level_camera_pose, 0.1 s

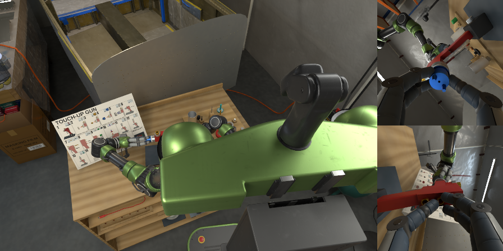R -82 1017 720, -99 0 -13, 0 -100 0, 4, tips 0 -11 145, 12 10 146, -12 10 146. L -225 1017 698, 99 -1 13, -9 69 72, 19, tips 0 19 144, 12 -17 145, -12 -17 145. Base. Camera 2066, -1 79 61, 100 1 0
R480754430401500487500400500004t500500500i500500500m500500500 L444754425599499513491569572019t500500500i500500500m500500500 B500500500

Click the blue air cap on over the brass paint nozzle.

R479754430401500487500400500004t500499501i500499500 L446754425599499513491569572004t500469484i500528486m500527487
